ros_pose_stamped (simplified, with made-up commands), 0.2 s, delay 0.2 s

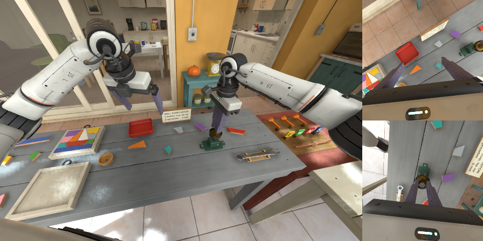R 553 -48 128, 0 -1 -100, 88 48 -1, 27. L 502 249 218, 34 0 -94, 2 -100 0, 128. Base. Head 13 42. Camera 152 19 505, 73 17 -67, 23 -97 0
right_pose: {position: {x: 0.5531, y: -0.0483, z: 0.1285}, orientation: {x: -0.509, y: -0.861, z: 0.003, w: 0.000}}
right_gripper: {position: 0.0272}
left_pose: {position: {x: 0.5016, y: 0.2491, z: 0.2182}, orientation: {x: -0.985, y: -0.008, z: -0.173, w: 0.001}}
left_gripper: {position: 0.1280}
base: {forward: 0.0000, left: 0.0000, turn_left: 0.000}
head: {pan: 0.227, tilt: 0.730}

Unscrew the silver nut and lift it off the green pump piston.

right_pose: {position: {x: 0.5528, y: -0.0484, z: 0.1293}, orientation: {x: -0.820, y: -0.572, z: 0.002, w: 0.000}}
left_pose: {position: {x: 0.5015, y: 0.2491, z: 0.2183}, orientation: {x: -0.985, y: -0.008, z: -0.173, w: 0.001}}
base: {forward: -0.0002, left: 0.0000, turn_left: 0.000}
